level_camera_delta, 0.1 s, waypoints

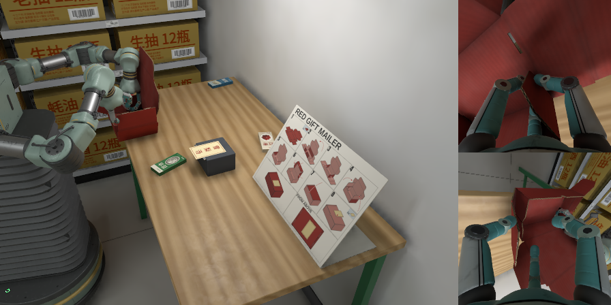R -423 670 1221, -5 81 58, -6 -58 81, 67, tips 0 -42 147, 35 20 147, -36 21 147. L -457 812 1498, -13 99 -6, -41 1 91, 0, tips 0 7 142, 1 -6 140, -9 -4 144. Base. Camera 828, 0 58 82, 100 0 0

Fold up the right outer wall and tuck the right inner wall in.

R476496558500500500499t500503500i500500500m500500500 L496516500499500505521t500481488i482516482m529516476 B500500500
